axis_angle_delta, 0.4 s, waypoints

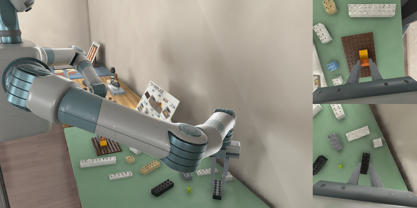R 657 -372 52, 0 0 -100, 72 -70 0, 29. L 401 228 39, 0 0 -100, -99 16 0, 30. Base. Camera 19 -996 675, 47 81 -34, 86 -50 0

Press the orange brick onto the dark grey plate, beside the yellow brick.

right position: 0.0 0.0 0.0
left position: -0.2 -0.1 -0.3; rotation: -0.67 -0.74 0.11 0.1; gripper: 0.0
